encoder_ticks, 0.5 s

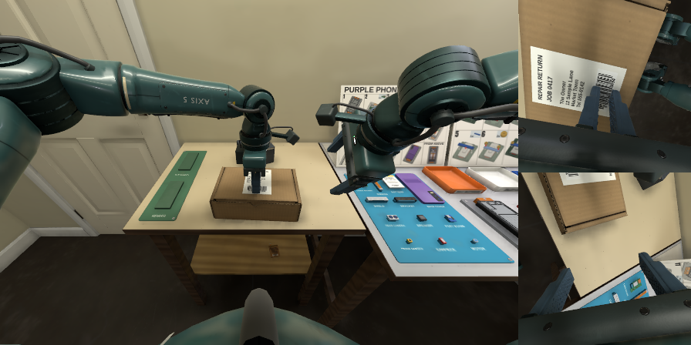R joints 144 50 -122 130 -85 64 -10, 415 -165 179, 50 10 -86, 87 -9 49, 90. L joints 114 12 -110 87 -63 79 -25, 454 7 92, -3 0 -100, -100 5 3, 15. Torso joints 261. Base. Head 0 38. Camera 115 0 401, 79 0 -61, 0 -100 0
3685,2615,656,3533,1077,2779,1940,90,3345,2183,797,3033,1326,2942,1764,15,261,0,0,2048,2048,2480

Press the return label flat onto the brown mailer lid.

3686,2614,657,3532,1078,2780,1939,90,3391,2199,818,3023,1368,2989,1743,15,260,0,0,2048,2047,2480
